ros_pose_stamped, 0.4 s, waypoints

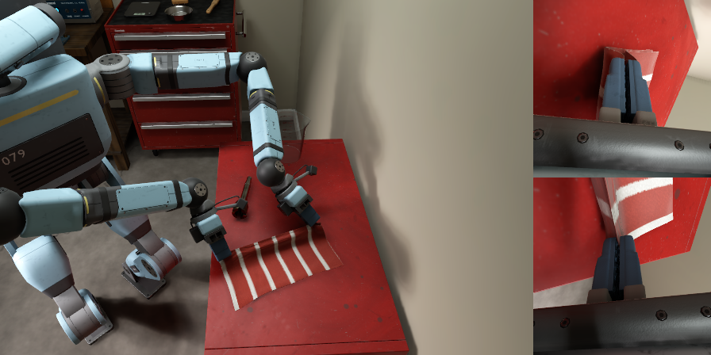R 633 163 42, 68 -12 -72, 67 -28 69, 2. L 734 403 46, 75 15 -64, 65 -31 69, 2. Camera 1067 -150 826, -48 53 -70, 74 67 0
right_pose: {position: {x: 0.6332, y: 0.1627, z: 0.0421}, orientation: {x: 0.755, y: 0.538, z: 0.261, w: 0.268}}
right_gripper: {position: 0.0021}
left_pose: {position: {x: 0.7343, y: 0.4034, z: 0.0464}, orientation: {x: 0.714, y: 0.558, z: 0.378, w: 0.190}}
left_gripper: {position: 0.0017}

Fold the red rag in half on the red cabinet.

right_pose: {position: {x: 0.6262, y: 0.1650, z: 0.0606}, orientation: {x: 0.726, y: 0.523, z: 0.302, w: 0.330}}
right_gripper: {position: 0.0000}
left_pose: {position: {x: 0.7281, y: 0.4065, z: 0.0657}, orientation: {x: 0.691, y: 0.555, z: 0.402, w: 0.231}}
left_gripper: {position: 0.0000}
